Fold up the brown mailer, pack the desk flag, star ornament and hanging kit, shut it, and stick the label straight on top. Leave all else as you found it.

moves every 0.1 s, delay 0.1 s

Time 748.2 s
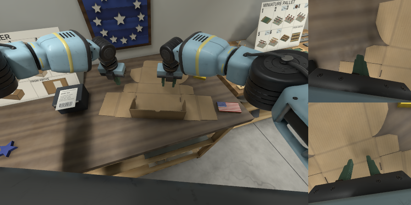C552 R518616368502598518599500487040e563546300 L454619373502598517599500487000e409544305 E504553

R505500489500502500500 L506501494500502500500 B511494511
R505499488500502500500 L506500493500502500500 B511494511
R505500491500502500500 L505500494500502500500 B509495510
R503501494 L503500496 B506496507
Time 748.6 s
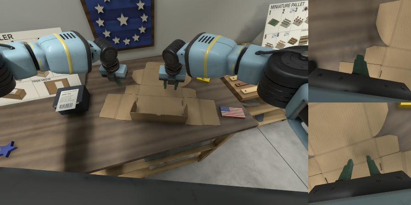C552 R520616363503598518599500484040e569544299 L456619370503598517599500484000e408543304 E504553

R501500496 L501500498
R500499498
hold
hold
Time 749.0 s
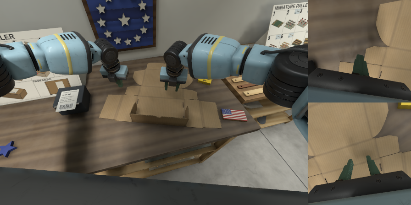C552 R521617362503598518599500483040e571543299 L457619369503598517599500483000e407543304 E504553

hold
hold
hold
R504515502500496500500 L502514498500496500500
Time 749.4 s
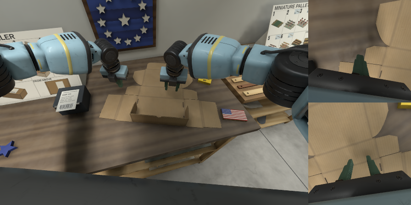C552 R521617362503598518599500483040e572543299 L457619369503598517599500483000e407543304 E504553

R507528504499492500500 L503526496500492500500
R506526503499494500500 L503524497
R502514501 L501513500500498500500
R500509499 L502506499
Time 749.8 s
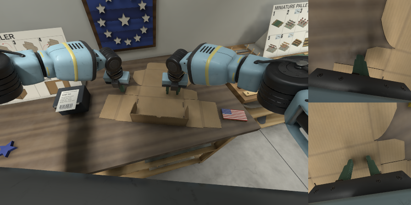C553 R523626363502599517600500491040e571549298 L458628368502598517600500490000e409547304 E504553

R500509499 L504503499
L506503499
L508503499
L508502499
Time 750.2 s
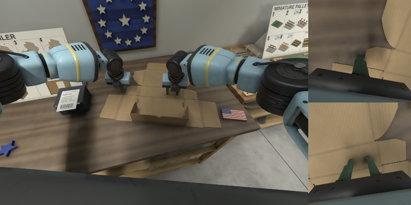C552 R523626364501598518600500491040e572550299 L459628368501598518600501491000e410548305 E504553

R499509499 L508501499
L506497500
L506492500500501498500
L509484500499501493500
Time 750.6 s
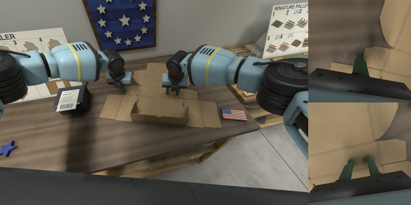C552 R523626363501598518600500491040e572550299 L460627368501598517600501491000e411548305 E504553

L512479499499500487500e486493496
L517477499499500484500e485494495
L523479499498501484500e490499496
L530485498498501485500e498502499
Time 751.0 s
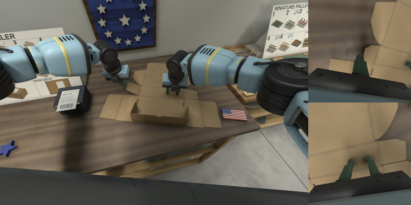C552 R524626363501598518600500491040e572550299 L464618368517597516598484492000e406545304 E504553

L536494497499500488500
L534499498500500494500
R500509499 L532504498
L530511499500500501500
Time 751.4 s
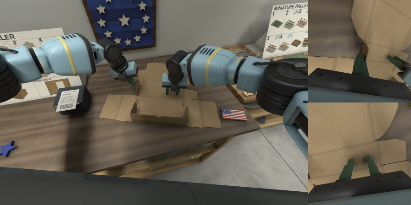C552 R523626363501598518600500491040e571550299 L478615366530594515595471491000e408547304 E504553

L527517499500500504500
L521520499500500506500
R502506499500500500460 L515521500501500506500
R513490498 L508516500501500505500e518502504
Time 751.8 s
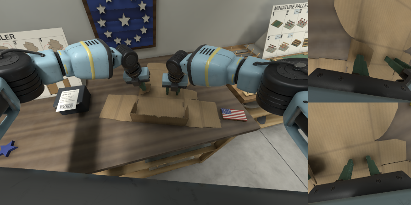C552 R523626363501598518600501491040e571550299 L488623365524596515597477491000e419550307 E504553

R529474496 L503510500500500504500
R547476495e541479493 L501507501500500503500
R559494492e548489487 L501510499
R564505492499500500500e548496483 L500510499500500500500
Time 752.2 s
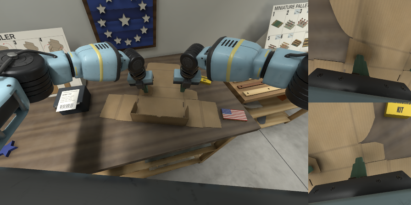C552 R538619361501598518600500491000e584544297 L490626366519597516598483491000e425550308 E504553

R561506493e542500483
R538503497e525498488
Re508500496
R500500501
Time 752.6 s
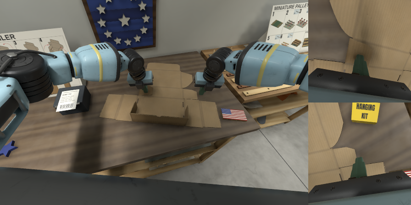C552 R559620359501598518600501491000e601543290 L490626366519597516598483491000e424550308 E504553

hold
hold
hold
R500501502
R500502502
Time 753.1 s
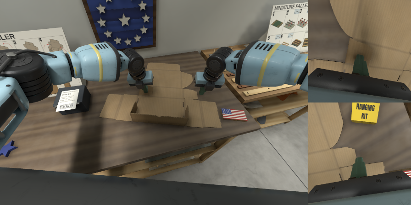C552 R559620358501598517600500491000e601542290 L490626366519597516598482491000e425550308 E504553

hold
hold
hold
R503510501
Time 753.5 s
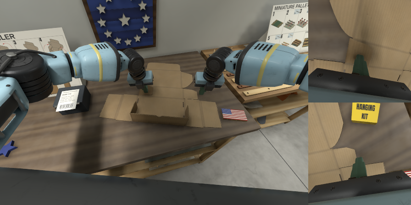C552 R559620359501598517600500491000e601543290 L490626366519597516598482491000e425550308 E504553

R505518501
R504518501
R501512501
R497507501
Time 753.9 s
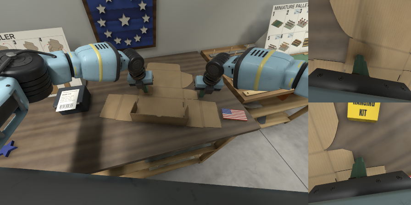C552 R560626359501598517600500491000e601546290 L490626366519597516598482491000e425550308 E504553

R495503501
R493503502
R492503502 L501510499
R492503502
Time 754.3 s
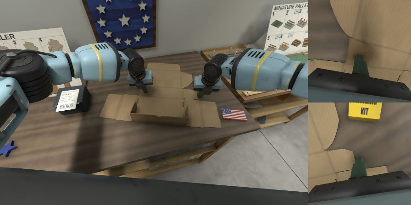C552 R559627359502598517600499491000e599547290 L490626366519597516598482491000e425550308 E504553

R493501501
R494497501500500501500
R493492501500500502500
R491485502501500507500
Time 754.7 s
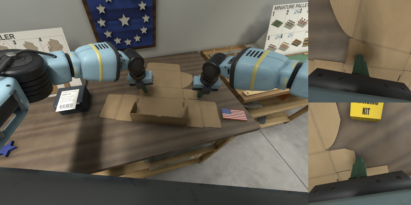C552 R558626359503598517600499490000e598546291 L490626366519597516598483491000e424550308 E504553

R488480502501500513500e513493493
R482478503501499516500
R477479503502499517500
R470486504502500515500
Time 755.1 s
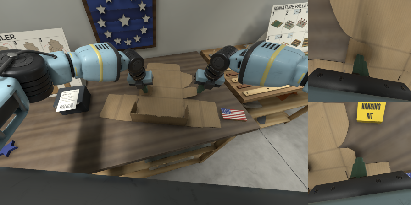C552 R554617360486597519598516490000e603544289 L490626366518597516598483491000e425550308 E504553

R464494504501500511500
R465500505500500507500
R467505504e480502511
R470511503500500499500
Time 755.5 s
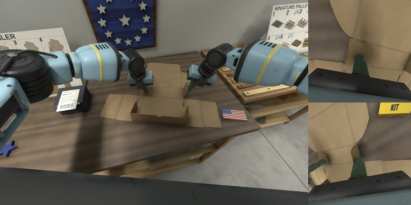C552 R540614361473594520595529491000e602546289 L490626366519597516598482491000e425550308 E504553

R474516504500500496500
R480521503499500494500
R485522502499500494500
R492516501500500494500
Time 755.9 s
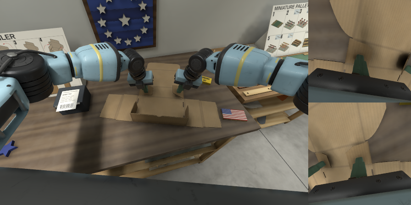C552 R530621362479596519597523490000e591548294 L490626366519597516598482491000e425550308 E504553

R497510501500500495500 L500509499
R499508502 L500500499499500498500
R500510501 L498490499499501497500
R500511500 L493481500500501499500
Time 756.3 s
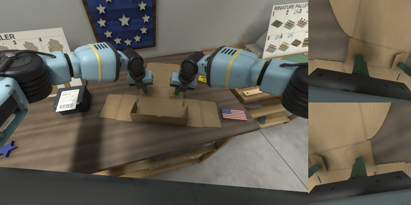C552 R528625362485597519598517490000e585549296 L490625365520597515598481491000e424550308 E504553

R499509500499500500536 L487478500501500503500
R490500501497499498500 L484483488502500507500
R484491502495499496500 L487489472503500510540e485475497
R493483502494499495500 L504495461504499509540
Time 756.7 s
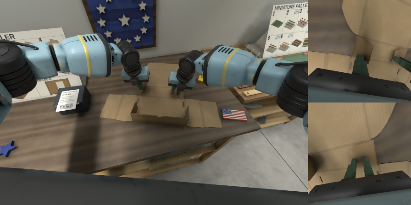C552 R525624362487598516598515491028e583549296 L484617361514597518599487490000e418544307 E504553

R507479499492499495500 L524500455504499507540
R518484498490500494500 L539507458504500505540
R523488499490500494500 L544512467504500504540e538500506
R527494499491499495500 L532521478502500503540
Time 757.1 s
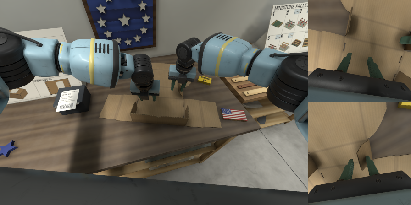C552 R529616362495600503599505490036e576546298 L495618343505597524600498490055e422538308 E504553

R528498499493499496464e501498500 L516526489501500501528
R518500499496500498500e501498500 L505522496
L501514499
L500510501
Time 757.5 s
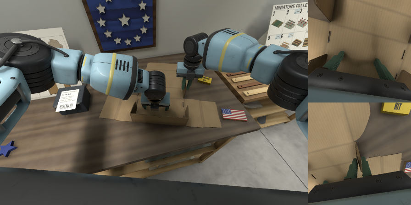C552 R538615361499600495600500491006e576546298 L502627338503597526600500491090e432543309 E504553

L500512499
hold
hold
R499501497500500499500
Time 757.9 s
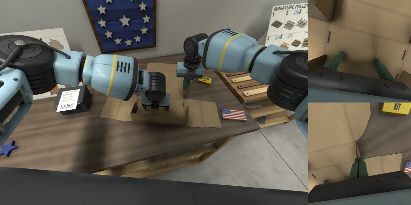C552 R538615362499600496600500490002e576546298 L502628339503596527600500491090e433544309 E504553

R498499493502499499500
R497498485504499500500
R496497476505499500500 L500512500499500500500
R494501469505498500500
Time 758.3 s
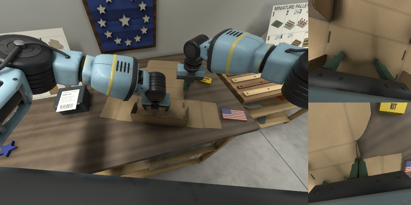C552 R538614359502600505599499489002e581543297 L502628338503597526599500490090e432543309 E504553

R493506466505498501500
R491514465504497502500e520495493
R491522466502496501500
R492530471500497501500
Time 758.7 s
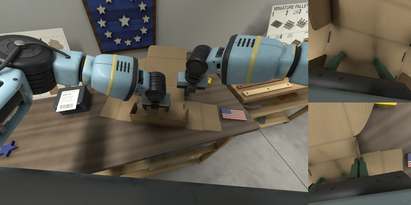C552 R537614349503598521599499488003e593537294 L502628338503597525599500489090e432544310 E504553

R494533478500497501500
R495534486499496501500
R496532493499496501500
R497530499
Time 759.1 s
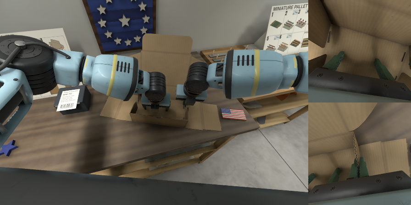C552 R536620341504596527599499488004e596538293 L502627339503596526599500489090e432544310 E504553

R497527502 L497511503500499500460
R498521503 L487504504502500501460
R499518503 L476497507506500502460
L466495511509500503460e476485497
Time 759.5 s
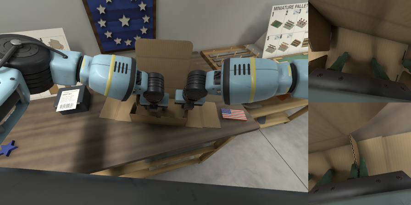C552 R535624341502596530600501491003e596541292 L499627339502596529600501490062e431543310 E504553

L464495511511500503460
L464497510511500504460
L468496509509500504500
L490481502502500502500
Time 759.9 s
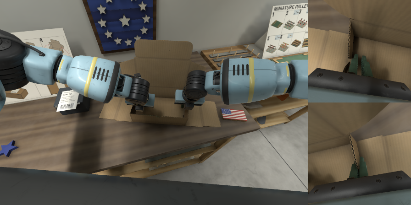C552 R535625341502596530600501491002e596541292 L484625343497590544599507491004e420539308 E504553

L510464495494500500500e501474498
L505452493490500499500e492467494
L485452495488499499500e476471489
L462469500488499499500e461485485
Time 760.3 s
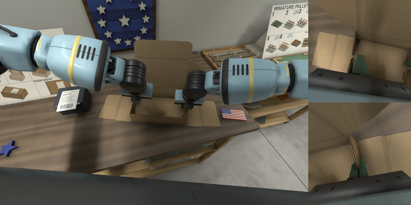C552 R535625341502596529600501491002e596541292 L483608341498593537599506490000e416530306 E504553

L445489504489500499500e451497481
L437500507490500499500e451502478
L437505507490499499500e455506477
L439514507489499499500e463510479
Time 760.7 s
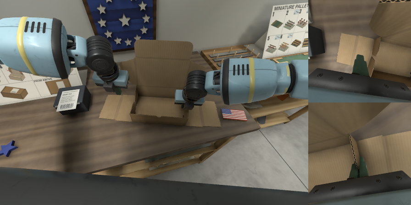C552 R535625341502596529600501491002e596541292 L459603342499597522599503490000e397526298 E504553

L444524506489500499500
L455539505489500500500
L469548504491499500500
L485533503495499500500
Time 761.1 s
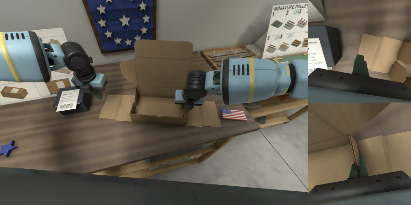C552 R535625341502596529600501491002e597541292 L437615344500600506600500491000e385533291 E504553

L496512502498500500500
hold
hold
hold
hold
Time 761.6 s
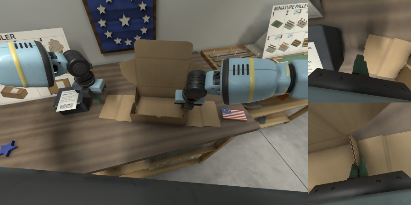C552 R535625341502596529600501491002e596541292 L435621344501600503600500491000e385537292 E504553

L500502502
L501502503
hold
hold
hold
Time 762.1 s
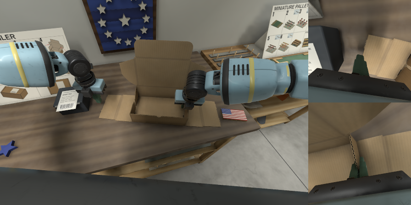C552 R535625341502596529600501491002e596541292 L435621345500600504600500491000e385538292 E504553

L498513501
L496523500500499500500e502507502
L497522500
L499513502
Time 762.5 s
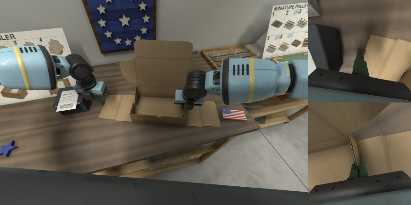C552 R535625341502596529600501491002e596541292 L434626344500600503600500492000e386539292 E504553

L502507501
L505504501
L507504501
L509504501
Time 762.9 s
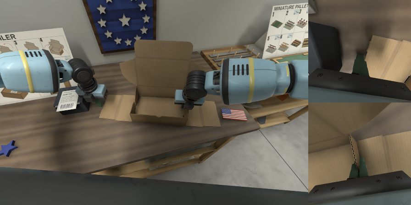C552 R536625341502596529600501491002e596541292 L434629345500600504600500492000e386541293 E504553

L509503500
L506502500
L506497500499500497500
L506492500499500494500
